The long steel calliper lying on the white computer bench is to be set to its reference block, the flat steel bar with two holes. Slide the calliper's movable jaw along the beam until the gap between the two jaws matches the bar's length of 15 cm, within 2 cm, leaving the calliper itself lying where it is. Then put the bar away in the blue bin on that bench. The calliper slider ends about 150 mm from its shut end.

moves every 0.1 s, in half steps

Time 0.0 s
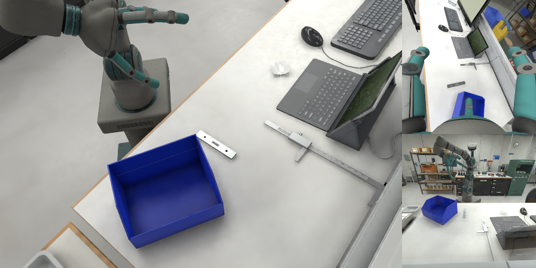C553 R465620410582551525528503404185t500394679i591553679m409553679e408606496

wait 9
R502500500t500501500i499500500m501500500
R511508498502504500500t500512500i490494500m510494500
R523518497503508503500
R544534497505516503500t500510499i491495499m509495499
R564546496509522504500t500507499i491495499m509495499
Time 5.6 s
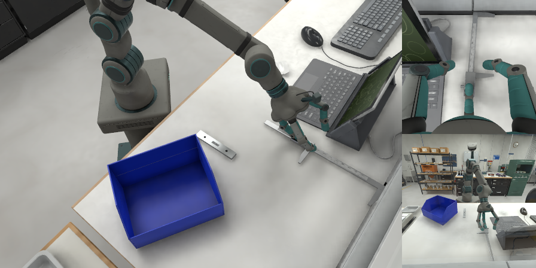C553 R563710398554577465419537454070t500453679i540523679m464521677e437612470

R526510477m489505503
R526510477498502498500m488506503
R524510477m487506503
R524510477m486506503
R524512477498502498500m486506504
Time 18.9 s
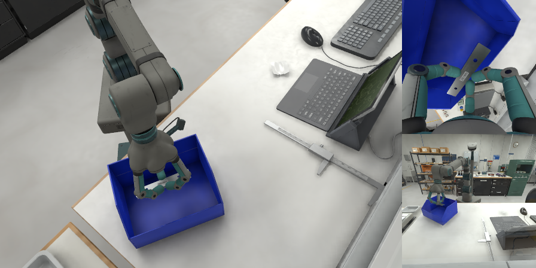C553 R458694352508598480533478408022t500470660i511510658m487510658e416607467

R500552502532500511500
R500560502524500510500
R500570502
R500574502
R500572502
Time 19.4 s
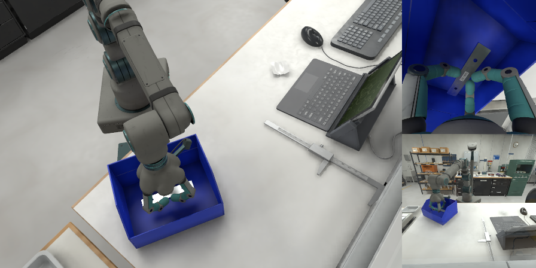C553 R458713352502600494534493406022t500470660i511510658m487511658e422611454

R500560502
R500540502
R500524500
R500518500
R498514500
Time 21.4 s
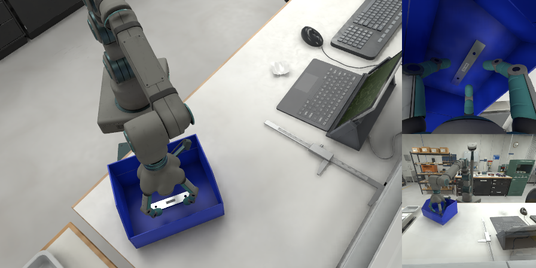C553 R457710353502600493534493406081t500443677i540524679m459523679e422611455

R501418496495500497500t500508502
R502432498489500495500t500509501
R500440498479500493500
R500444498472500490500t500502500
R502444500470500487500
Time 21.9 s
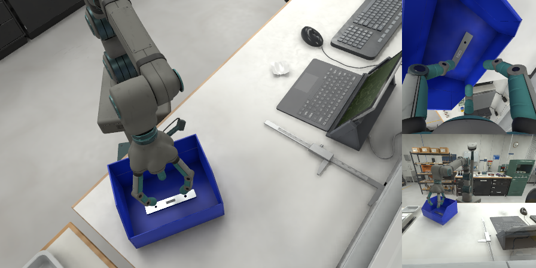C553 R458691352509596475533473409075t500453679i541524679m459523679e416607467

R500446502468500487500
R496452507468500489500
R494458517470500489500
R489460532476500490500
R481460547479500491500
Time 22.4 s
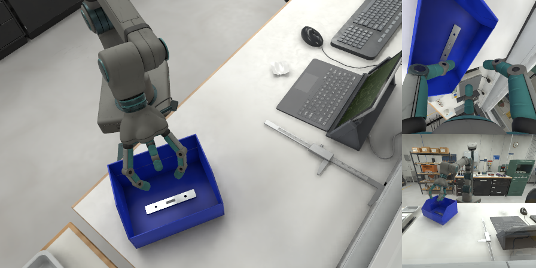C553 R457679355518586452529449419075t500453679i541524679m459523679e404607488

R476466560483500494500
R476476562485500495500
R485488540
hold
hold
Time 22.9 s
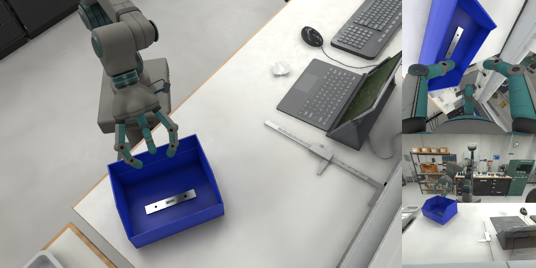C553 R452674366522579443526439426075t500453679i541524679m459523679e393611504

R500500500500500500500
hold
hold
hold
hold
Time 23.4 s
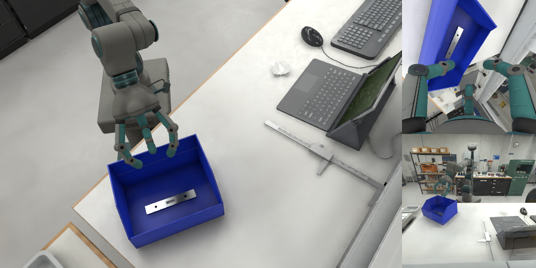C553 R452674366522579443526439426075t500453679i541524679m459523679e393611504

hold
hold
hold
hold
hold
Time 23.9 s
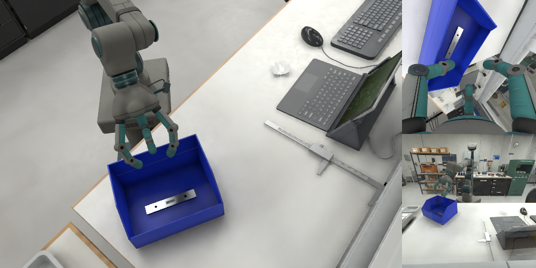C553 R452674366522579443526439426075t500453679i541524679m459523679e393611504

done
